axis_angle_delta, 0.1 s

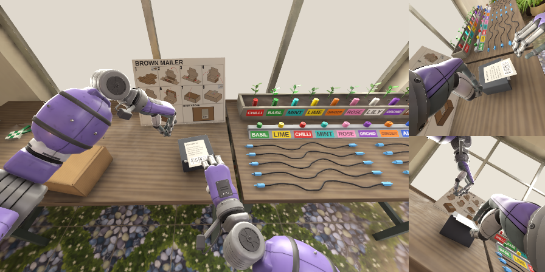R 442 -12 98, 73 20 -65, 64 13 76, 23, tips 15 28 124, 21 65 125, 4 66 125, -13 66 121. L 561 120 153, 0 0 -100, -51 86 0, 0, tips 14 -38 124, 21 -48 125, 4 -49 125, -12 -51 122. Base. Head -1 45. Camera 162 -1 531, 71 -1 -71, -1 -100 0

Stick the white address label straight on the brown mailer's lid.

right position: 1.0 1.1 -1.3; rotation: 0.08 -1.00 -0.03 8.5; gripper: 2.3; thumb: 0.0 0.0 0.0; index: 0.0 0.0 0.0; middle: 0.0 0.0 0.0
left position: 0.0 0.0 0.1; thumb: 0.0 -0.4 -0.1; index: 0.0 -0.1 0.0; middle: 0.0 0.0 0.0; ring: 0.0 -0.1 0.0
base: 0.0 0.0 0.0
